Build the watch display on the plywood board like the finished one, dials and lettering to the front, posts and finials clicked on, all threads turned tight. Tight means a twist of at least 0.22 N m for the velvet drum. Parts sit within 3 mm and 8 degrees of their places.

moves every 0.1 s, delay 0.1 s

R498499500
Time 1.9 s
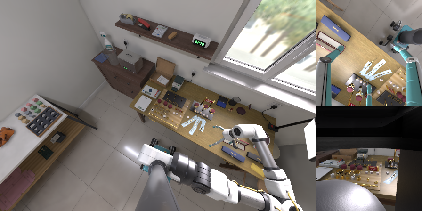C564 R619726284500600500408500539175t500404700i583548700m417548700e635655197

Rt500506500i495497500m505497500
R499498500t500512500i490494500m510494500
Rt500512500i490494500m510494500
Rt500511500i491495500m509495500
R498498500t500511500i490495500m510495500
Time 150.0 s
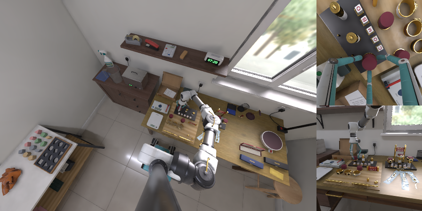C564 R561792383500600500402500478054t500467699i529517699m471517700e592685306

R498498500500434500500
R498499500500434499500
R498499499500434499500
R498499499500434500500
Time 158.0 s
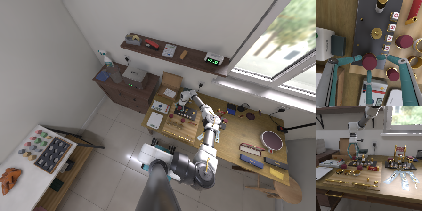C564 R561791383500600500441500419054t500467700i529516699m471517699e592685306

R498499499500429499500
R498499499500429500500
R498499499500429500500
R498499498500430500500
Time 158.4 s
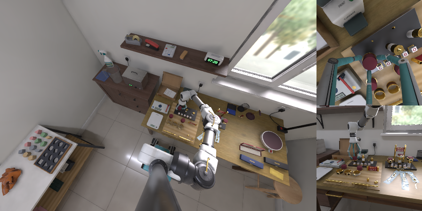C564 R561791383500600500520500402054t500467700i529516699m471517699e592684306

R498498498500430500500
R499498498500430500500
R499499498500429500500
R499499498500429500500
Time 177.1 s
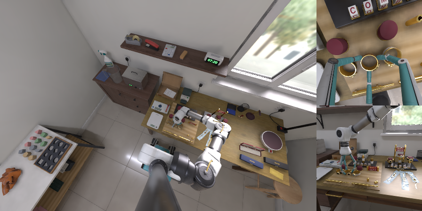C564 R545804336500600500536500407052t500468699i528516699m472516699e609688292

Rt500511498
hold
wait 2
R500493504500501500500
R503485511500503500500
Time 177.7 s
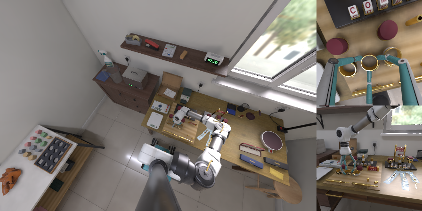C564 R545804336500600500536500407051t500469699i528516699m472516699e609688291

R508474525500506500500
R512466539500510500500
R515461549500512500500
R516459554500514500500
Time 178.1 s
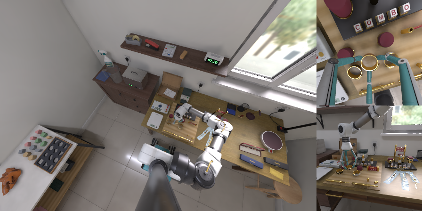C564 R549796345500600500528500404051t500469699i528516699m472516699e609684293

R517461557500516500500
R519465559501519499500
R520473562501524499500
R520482562501528499500
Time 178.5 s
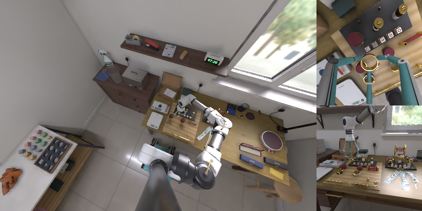C564 R555784365500600500509500400051t500469699i528516699m472516699e606679298

R515495552500525500500
R511505537500519500500
R506508520501511500500
hold
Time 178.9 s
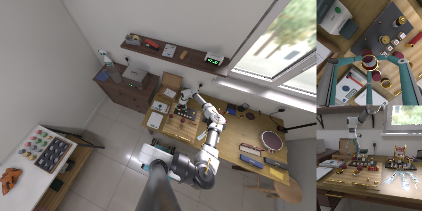C564 R561782381500600499481499402051t500469699i528516699m472516699e597679305

hold
hold
hold
R499500499500500499500
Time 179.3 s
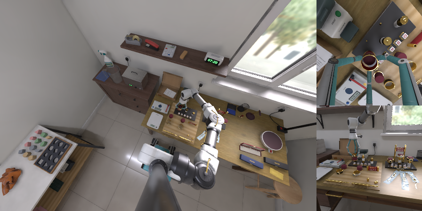C564 R561783382500600500479500402051t500469699i528516699m472516699e596680305

R499502499
R499504500501501499500t500510498m513491497
R499505500
R499506499
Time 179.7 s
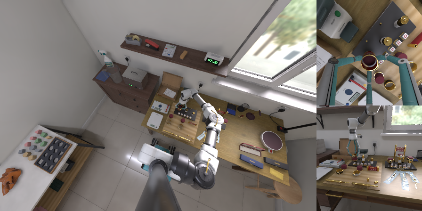C564 R562784383501600501478501402051t500469699i528516699m472516699e595680305

R499506499
R498506499
R498506499
R499506499
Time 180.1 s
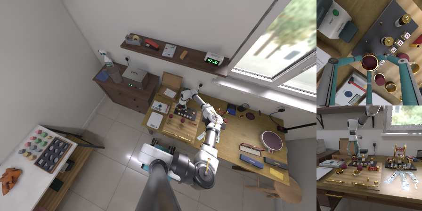C564 R561787383501600501478501403051t500469699i528516699m472516699e594682305

R499506499
R499505500
R499506500
R499506500
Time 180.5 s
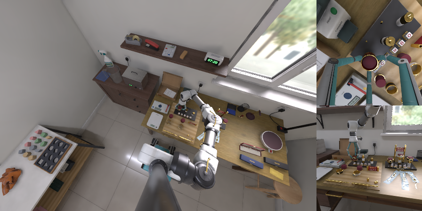C564 R561789383501600501478501403051t500469699i528516699m472516699e593683305

R499506499
R499506499
R499506499
R499504499
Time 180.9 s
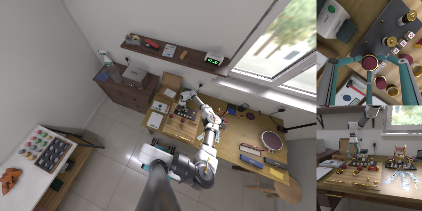C564 R562792383501600501478501403051t500469699i528516699m472516699e592684305

hold
hold
Rt500508499i490493498m510494498
Rt500503499i497498499m503498499
Rt500499500i501500500m499500500
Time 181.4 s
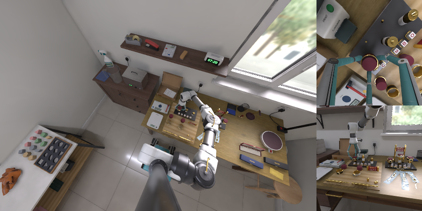C564 R562793383501600501478501403051t500469699i528516699m472516699e592685305

Rt500499500i501501500m499501500
Rt500498500i501501500m498501500
Rt500498500i502501500m498501500
Rt500497500i503502500m497502500
Rt500497500
Ri502501500
Rt500498500
hold
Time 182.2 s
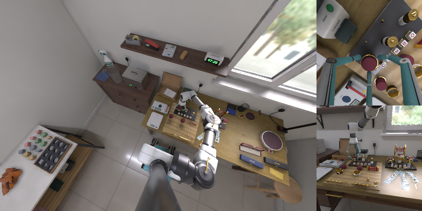C564 R562793383501600501478501403062t500463699i532519699m468519699e592685305

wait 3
R498490500
R499481499499498500500
R499474496499490500500
R501474491499478500500
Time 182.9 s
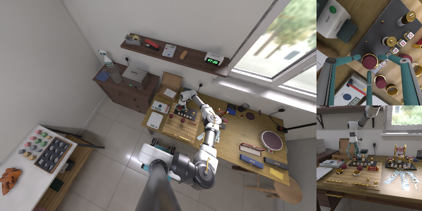C564 R562789383501600501479501402062t500462699i532519699m468519699e593684305

R502482486500462500500
R504490482500448500500
R504497478499439500500
R504498478499436500500e517493490
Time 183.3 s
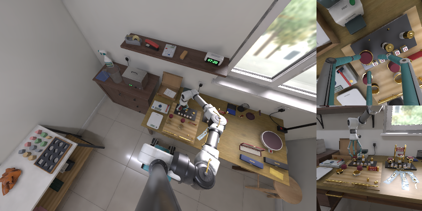C564 R563784378500600501524501403062t500462699i532519699m468519699e599680303

R504499478499435500500
R504500477500434500500
R505503473500434500500
R507506468500434500500
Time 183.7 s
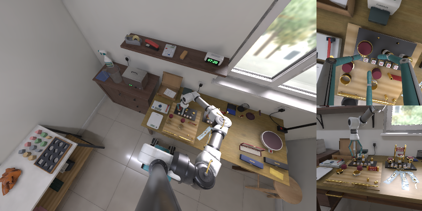C564 R564784372500600500579500439062t500462699i532519699m468519699e605677300

R508510462499435500500
R508514458499435500500
R509517456499435500500
R509518457499437500500
